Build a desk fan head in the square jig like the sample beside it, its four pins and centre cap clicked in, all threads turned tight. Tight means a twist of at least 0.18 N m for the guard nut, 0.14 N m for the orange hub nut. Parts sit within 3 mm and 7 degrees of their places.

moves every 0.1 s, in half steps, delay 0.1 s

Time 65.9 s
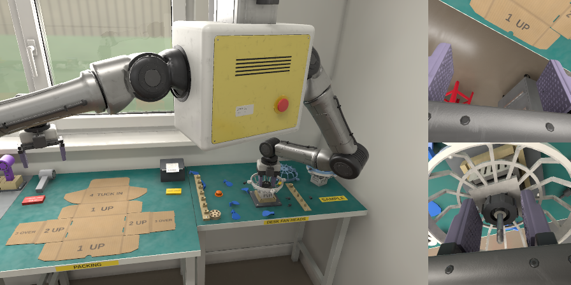C525 R563674528500600500599500512045e618610471 L368612454500600500587500550094e379554374

R500500500500392500500
R501500502498392501500
R500500500498392501500
R500500500500392500500
R500500500500392500500
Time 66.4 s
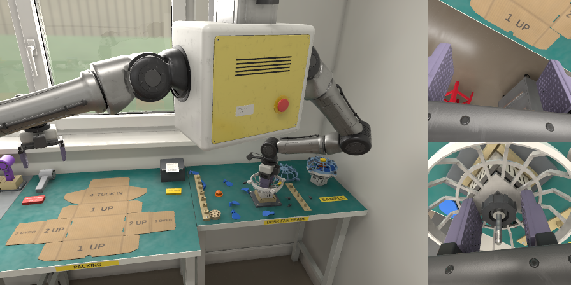C525 R563675528500600500541500591045e629598492 L368612454500600500587500550094e379554374

R500500500500392500500
R500500500500392500500
R500500500498392501500e500476542
R500500500498392501500
R500500500500392500500
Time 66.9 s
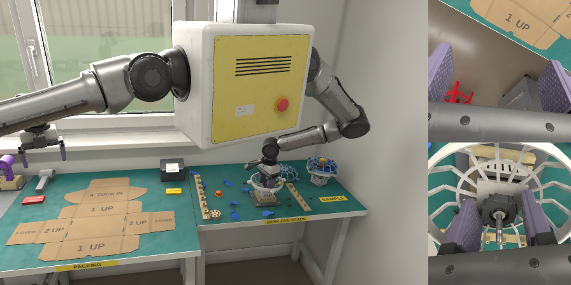C525 R563675528500600500443500582045e631589507 L368612454500600500587500550094e379554374

R500500500500392500500
R500500500500392500500
R500500500500392500500
R500500500500392500500
R500500500500394500500
